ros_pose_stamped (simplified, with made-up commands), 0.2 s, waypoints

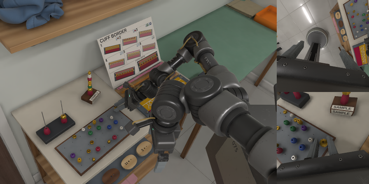R 454 -534 46, 71 -3 -71, -5 -100 0, 25. L 383 -57 446, 0 0 -100, 0 -100 0, 110. Base. Camera 536 291 1060, -15 -67 -73, -99 9 12
right_pose: {position: {x: 0.4541, y: -0.5339, z: 0.0462}, orientation: {x: 0.923, y: -0.021, z: 0.383, w: 0.008}}
right_gripper: {position: 0.0251}
left_pose: {position: {x: 0.3827, y: -0.0567, z: 0.4459}, orientation: {x: -1.000, y: 0.000, z: 0.000, w: 0.001}}
left_gripper: {position: 0.1100}
base: {forward: 0.0000, left: 0.0000, turn_left: 0.000}

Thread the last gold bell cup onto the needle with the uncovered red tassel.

right_pose: {position: {x: 0.4724, y: -0.5235, z: 0.0809}, orientation: {x: 0.923, y: -0.026, z: 0.383, w: 0.009}}
right_gripper: {position: 0.0193}
left_pose: {position: {x: 0.3827, y: -0.0562, z: 0.4460}, orientation: {x: -1.000, y: 0.000, z: 0.000, w: 0.000}}
base: {forward: 0.0001, left: 0.0000, turn_left: 0.000}
